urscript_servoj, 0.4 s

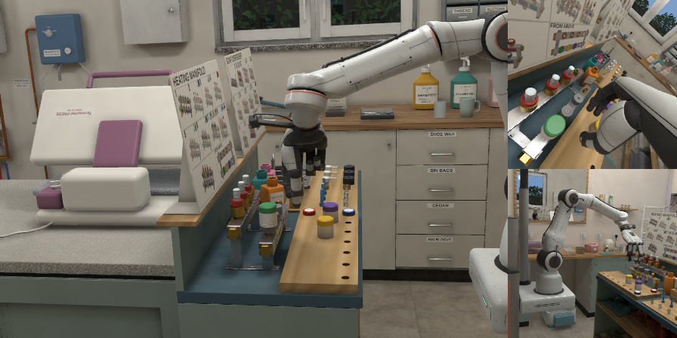R joints -12 11 98 -65 90 77, 603 -19 1013, 1 0 -100, 17 -98 0, 50, tips 21 31 176, 34 102 178, 9 102 178, -14 58 89, -31 56 80. Torso joints 441. Base. Camera 450 1349 1435, 17 -95 -25, -98 -17 -5
servoj([-0.2146, 0.1937, 1.7091, -1.1384, 1.5790, 1.3441])
rq_move(161)
set_thumb([0.021, 0.031, 0.176])
set_index([0.034, 0.102, 0.178])
set_middle([0.009, 0.102, 0.178])
set_ring([-0.014, 0.058, 0.089])
set_little([-0.031, 0.056, 0.080])
set_torso([0.441])
set_base([0.000, 0.000, 0.0000])

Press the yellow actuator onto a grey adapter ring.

servoj([-0.1039, -0.0063, 2.0528, -1.0795, 1.2460, 1.3646])
set_thumb([0.021, 0.030, 0.176])
set_middle([0.009, 0.103, 0.178])
set_ring([-0.014, 0.058, 0.092])
set_little([-0.030, 0.056, 0.083])
set_base([0.000, 0.000, -0.0001])
